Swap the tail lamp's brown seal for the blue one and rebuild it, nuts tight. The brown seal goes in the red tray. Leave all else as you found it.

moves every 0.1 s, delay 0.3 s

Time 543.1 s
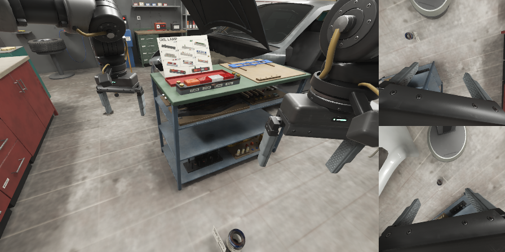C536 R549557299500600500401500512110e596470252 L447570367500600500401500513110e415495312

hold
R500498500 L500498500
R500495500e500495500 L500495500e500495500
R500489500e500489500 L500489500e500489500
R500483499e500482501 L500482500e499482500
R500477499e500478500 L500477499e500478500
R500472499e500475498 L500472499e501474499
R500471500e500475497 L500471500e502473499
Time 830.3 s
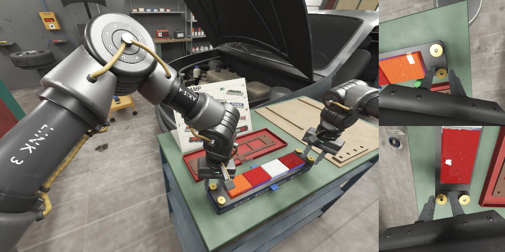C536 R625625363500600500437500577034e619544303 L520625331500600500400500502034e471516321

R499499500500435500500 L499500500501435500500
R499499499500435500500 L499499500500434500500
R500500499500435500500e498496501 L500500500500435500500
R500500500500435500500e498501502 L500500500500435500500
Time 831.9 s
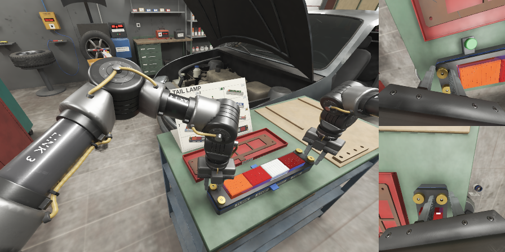C536 R625625363500600500576500435034e617538303 L520625331500600500599500516034e463534330

R499500500500435500500e502502499 L500500500500435500500e502496498
R500499500500434500500e501500499 L500500499500434500500
R500499500500434500500 L500500500500435500500e500496499
R500500499500434500500e500500500 L499500500500434500500e500500500
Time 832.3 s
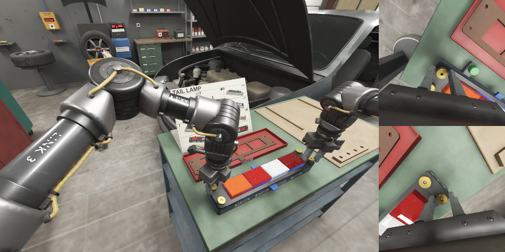C536 R625625363500600500600500504034e617538303 L521625331500600500562500579034e464533330

R499499500500435500500e501502500 L500499500500435500500e501498499
R500500500500436501500 L500499500500435500500e500501500
R500500500500447500500 L500500500500447500500
R500500500500470500500 L500500500500470500500
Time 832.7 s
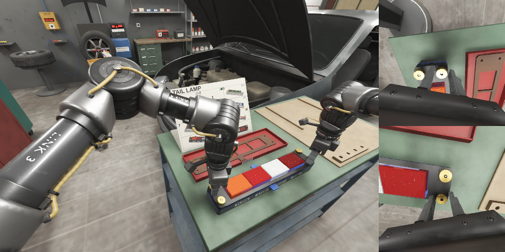C536 R625625363500600500563500578034e617537303 L521625331500600500482500598034e464533330

hold
hold
hold
R500500499500500500466 L500500499500501500466
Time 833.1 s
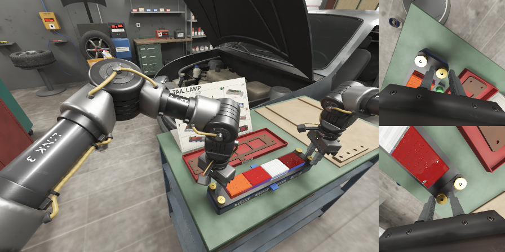C536 R625625363500600500510500599034e617536303 L521625331500600500431500572034e463534330

hold
L499500500500500500500
hold
hold
hold
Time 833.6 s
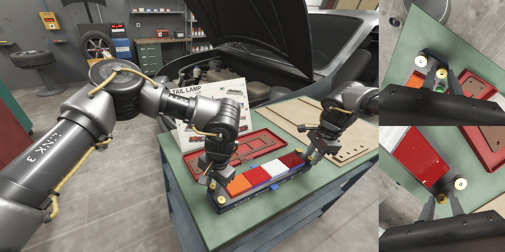C536 R625625363500600500510500600031e617536303 L520625331500600500431500572023e463534330

R500499500500504500500 L500500500500504500500
R500500500500524500500 L500500500500523500500
R500500500500546500500 L500500500500546500500e503488496
R500500500500561500500 L500500500500561500500
R500500500500565500500 L500500500500565500500
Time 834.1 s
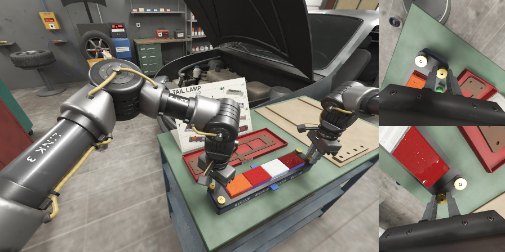C536 R625625363500600500511500599023e617536303 L520625331500600500432500573023e463534330

R500500500500566500500 L500500500500566500500e505483493
R500500500500565500500e500505501 L500500500500566500500
R500500500500564500500 L500500500500565500500
R500500500500565500500e500500500 L500500500500565500500
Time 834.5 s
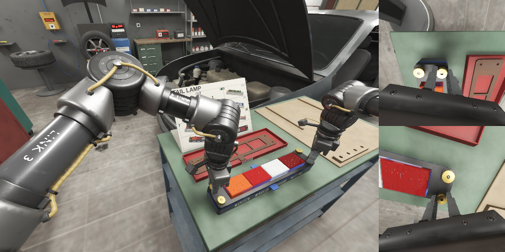C536 R625625363500600500571500571023e618540303 L521625331500600500492500600023e464530329

R500500500500565500500e500500500 L500500500500565500500
R500500500500566500500e499497500 L500500500500565500500
R500500500500566500500 L499500500500565500500
R500500500500565500500e500499500 L499500500500565500500e503494496
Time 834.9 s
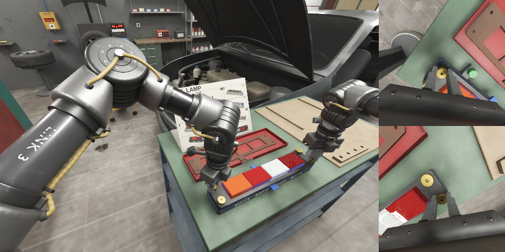C536 R625625363500600500600500494023e618543303 L521625331500600500569500572023e467524326

R500500500500565500500 L499500500500566500500e501498499
R500500500500565500500e501498499 L499500500500566500500e500500500
R500500500500565500500e501499499 L499500500500565500500e500501501
R500500500500566500500e501498499 L499500500500565500500e500500500
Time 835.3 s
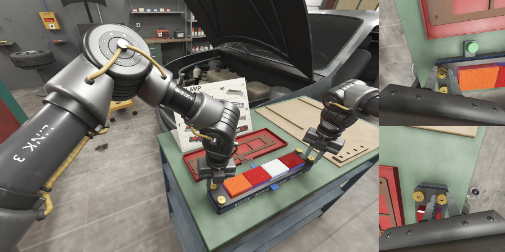C536 R625625363500600500561500421023e618542303 L521625331500600500600500496023e469519323

R500500500500566500500 L499500500500565500500e499501501
R500500500500566500500e501500499 L499500500500566500500
R500500500500565500500e501499499 L499500500500565500500e499501501
R500500500500565500500 L499500500500565500500e499501501
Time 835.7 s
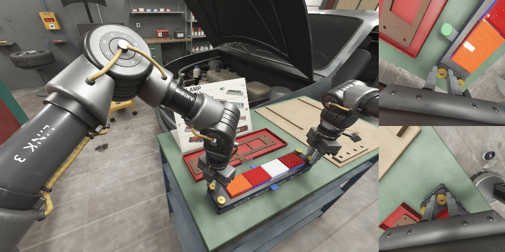C536 R625625363500600500482500402023e618542303 L521625331500600500563500423023e469520323

R500500500500566500500e500500500 L499500500500565500500e497503503
R500500500500566500500e500498500 L499500500500566500500e498501501
R500500500500566500500e500497500 L499500500500566500500e499500500
R500500500500565500500 L499500500500565500500e499500500
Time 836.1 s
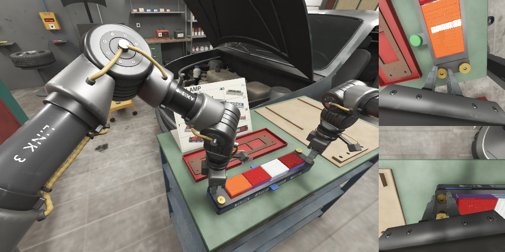C536 R625625363500600500414500448023e618543303 L521625331500600500484500401023e469519323

R500500500500565500500e500502500 L499500500500565500500e500498499
R500500500500562500500 L499500500500562500500
R500500500500541500500 L499500500500541500500
R500500500500520500500 L499500500500519500500
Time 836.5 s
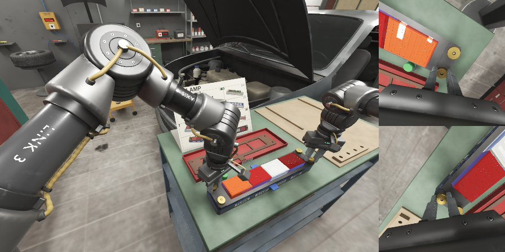C536 R625625363500600500405500530023e618542303 L521625331500600500415500447023e469519323

L499500500500504500500
hold
hold
R500500500500499500511 L499500500500500500511
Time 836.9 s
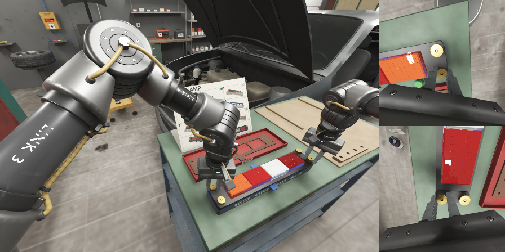C536 R625625363500600500437500577023e618544303 L520625331500600500400500502023e470518322

hold
hold
hold
hold
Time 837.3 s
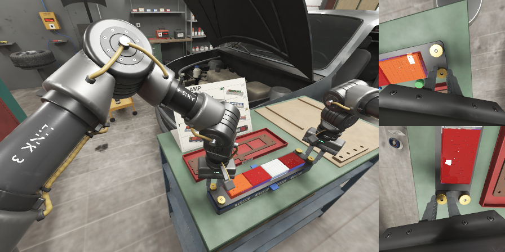C536 R625625363500600500437500578023e619544303 L520625331500600500400500503028e470518322

hold
R499499499500487500500e499494500 L500500500500487500500
R499499500500465500500 L500500500500464500500
R500499500500445500500 L500500500500445500500
R500500500500436500500 L500500500500436500500
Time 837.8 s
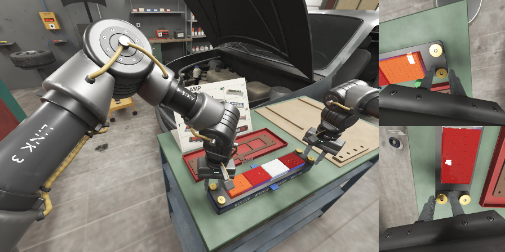C536 R625625363500600500437500577034e619544303 L520625331500600500400500502034e470518322

R500500500500435500500 L500500500500435500500
R500500500500435500500 L500500500500435500500
R500499500500435500500e498494500 L500500500500435500500
R500499499500435500500e500499500 L500500500501435500500
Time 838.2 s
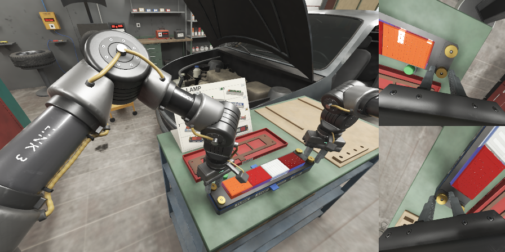C536 R625625363500600500402500520034e618541303 L521625331500600500421500438034e468522325

R499499500500435500500 L500500500501434500500
R500500500500434500500e500501500 L500500499500434500500
R500500500500434500500 L500500500500435500500
R500500500500435500500e501501499 L499500500500435500500
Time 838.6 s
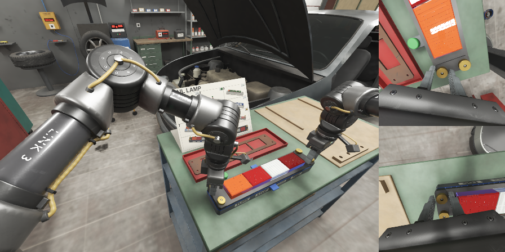C536 R625625363500600500420500440034e617538303 L521625331500600500493500400034e465528328

R500499500500435500500e501501499 L499500500500435500500e500503501
R500500499500435500500 L500500499500434500500
R500500500500435500500e501500499 L501499499500435500500e501498499
R500500500500435500500e501500499 L500500499500435500500e500500500
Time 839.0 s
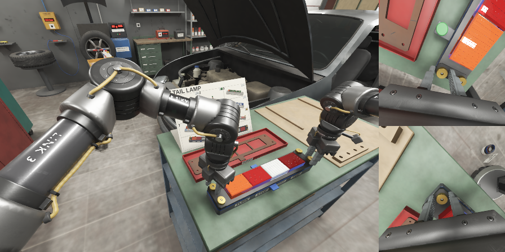C536 R625625363500600500492500400034e617538303 L520625331500600500571500429034e464533330

R500500500500435500500e501502499 L499500500500435500500e501496499
R500499500500435500500e501500499 L499500500500435500500e502498499
R500500500500435500500 L500500500500435500500
R500499500500435500500e500499500 L500499500500435500500e500500500
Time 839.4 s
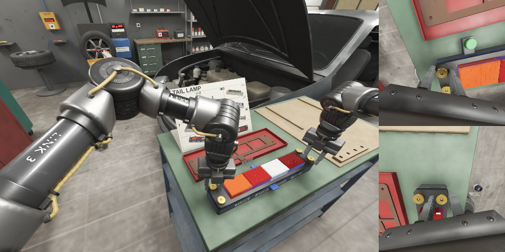C536 R625625363500600500577500436034e617538303 L521625331500600500599500517034e463533330

R499500500500434500500e501500499 L500500500500435500500
R499500500500435500500e502503499 L500500500500435500500e501496499
R500500499500435500500e501501500 L500500499500435500500
R500499500500435500500e500501500 L500499500500435500500e501496499
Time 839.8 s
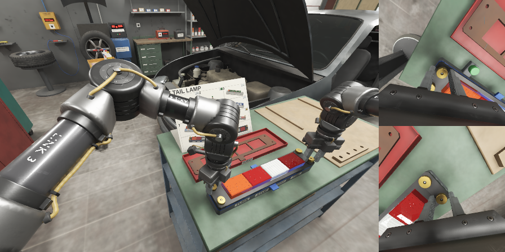C536 R625625363500600500600500504034e617538303 L520625331500600500561500579034e463534330

R500500500500435500500 L499500500500435500500e500501500
R499500500500435500500 L500500500500435500500
R500499500500447500500 L499500500500447500500e499503501
R500499500500470500500 L500500500500470500500
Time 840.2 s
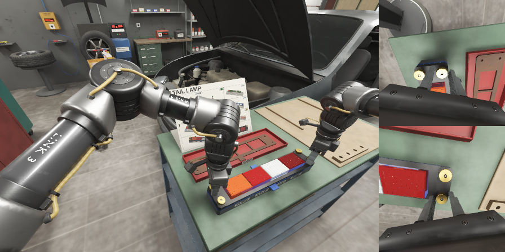C536 R625625363500600500564500577034e618538303 L521625331500600500482500598034e463534330

R500499500500490500500 L499500500500489500500
hold
hold
R500500500500500500466 L500500500500501500466
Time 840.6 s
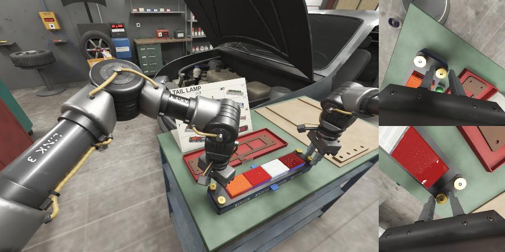C536 R625625363500600500511500599034e617535303 L521625331500600500431500572034e464534330

hold
hold
hold
hold
hold
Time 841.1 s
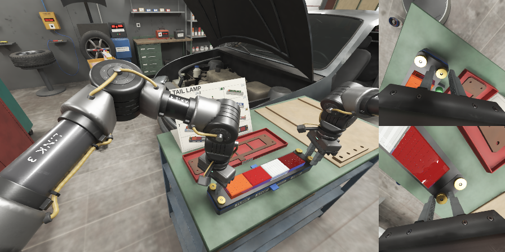C536 R625625363500600500510500600033e617535303 L521625331500600500431500572033e464534330

R500500500500504500500 L500500500500504500500
R500500500500524500500 L500500500500523500500
R500500500500546500500 L500500500500546500500
R500500500500560500500 L500500500500560500500e503485495
R500500500500565500500 L500500500500565500500
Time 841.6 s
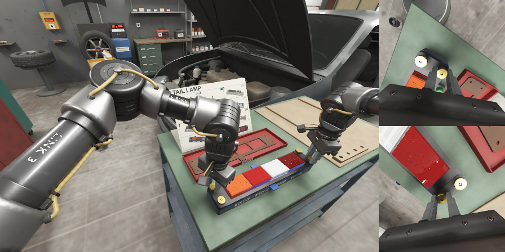C536 R625625363500600500511500599023e617535303 L521625331500600500432500573023e463534330

R500500500500565500500 L500500500500565500500
R500500500500565500500 L500500500500566500500
R500500500500565500500e502506500 L500500500500565500500e506484492
R500500500500565500500e500501500 L500500499500565500500
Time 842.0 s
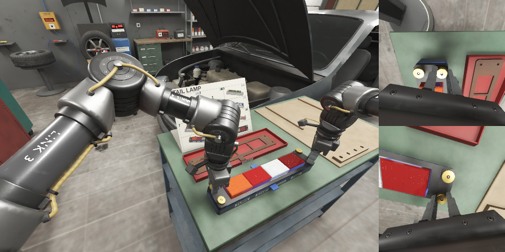C536 R625625363500600500571500571023e618539303 L521625331500600500492500600023e465530329

R500500500500566500500 L500500499500565500500
R500500500500565500500e501499499 L500500499500566500500
R500500500500566500500 L500500499500566500500
R500500500500566500500e501498499 L500500499500566500500e504493495
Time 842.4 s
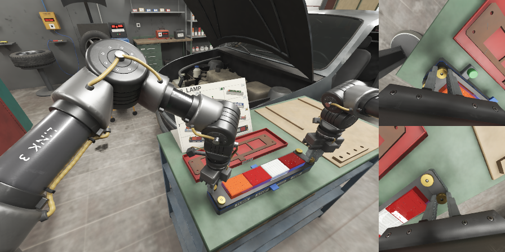C536 R625625363500600500600500494023e618542303 L521625331500600500569500572023e467524326

R500500500500566500500e501499499 L500500499500565500500
R500500500500565500500e501498499 L499500499500565500500e500499499
R500500500500565500500 L499500499500566500500e500501501
R500500500500565499500e500501500 L499500499500565500500e498503502
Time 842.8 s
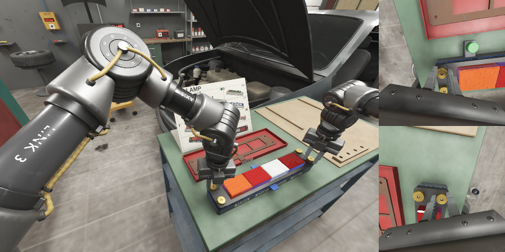C536 R625625363500600500561500421023e618543303 L521625331500600500600500495023e469520324

R500500500500565499500e500499500 L499500499500564500500e499502501
R500500500500565500500e499497500 L499500499500565500500e500500500
R500500500500566500500 L499500499500566500500e499502501
R500500499500565500500e500499500 L499500500500566500500
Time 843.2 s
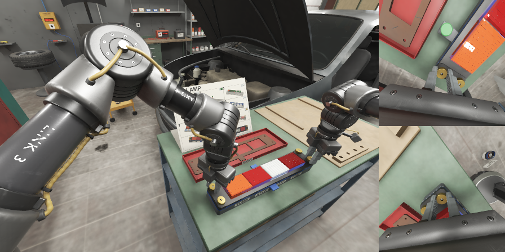C536 R625625363500600500482500402023e618543303 L521626331500600500563500422023e469520323

R500500499500566500500e500499500 L499500500500565500500e499501501
R500500499500565500500e499499500 L499500500500565500500e499500501
R500500500500566500500e500501501 L499500500500565500500e498503502
R500500500500566500500e499501501 L499500500500566500500
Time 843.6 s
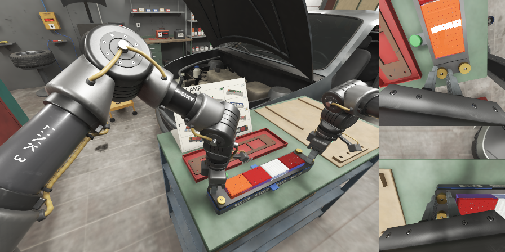C536 R625625363500600500414500448023e618542303 L521625331500600500484500401023e469519323

R500500500500565500500 L499500500500565500500
R500500500500561500500 L499500500500561500500
R500500499500542500500 L499500500500542500500
hold
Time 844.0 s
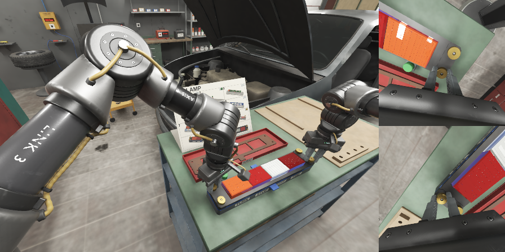C536 R625625363500600500405500530023e619542303 L521625331500600500415500447023e469519323

hold
hold
R500500500500500500511 L499500500500500500511
hold
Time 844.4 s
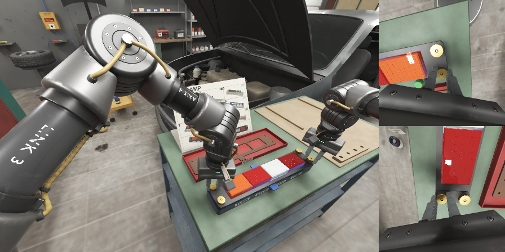C536 R625625363500600500437500577023e619545303 L521625331500600500400500502023e471516321

hold
hold
R500500500500496500500 L501499500500496500500
R499500500500477500500e499494500 L501499500500476500500
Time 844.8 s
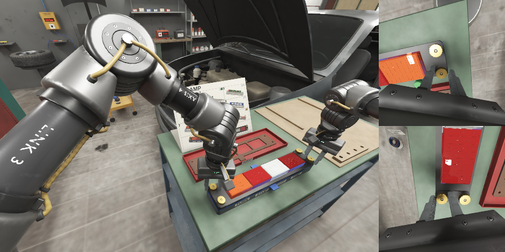C536 R625625363500600500437500578034e619545303 L520625331500600500400500502034e471516321

R499500500500454500500 L500500500500454500500
R499499500500439500500 L499500500501439500500
R500500500500436500500e498488499 L499500500501436500500
R500499500500435500500 L500500500500435500500
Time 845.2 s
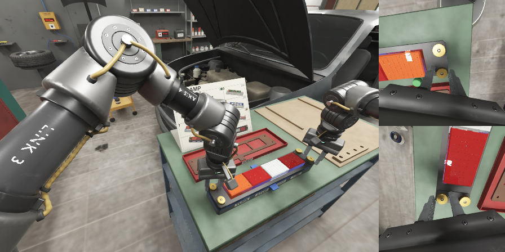C536 R625626363500600500424500566034e619544303 L521625331500600500401500485034e471517321

R500500499500435500500 L500500500500435500500
R500499499500435500500e499496500 L500500500500435500500
R499500500500435500500 L500500499500435500500
R500499500500435500500e500501500 L500500500500435500500
